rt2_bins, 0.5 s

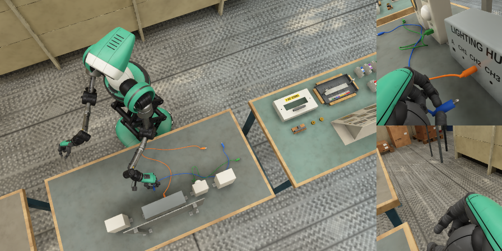R 596 57 167, 67 23 -71, 35 -94 3, 6, tips 15 32 125, 16 62 125, 6 44 74, -10 40 66, -21 39 59. L 320 590 41, 14 37 -92, 86 -51 -8, 0, tips 18 -35 107, 19 -57 108, 6 -45 63, -10 -43 56, -22 -41 51. Base. Camera 375 984 1948, -25 -26 -93, -71 71 -1

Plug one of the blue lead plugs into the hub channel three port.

0 128 128 128 128 128 128 240 128 128 128 128 128 128 128 128 128 128 128 128 128 128 128 135 154 122 130 127 126 255 128 128 128 128 128 128 128 128 128 128 128 128 128 128 128 128 128 128
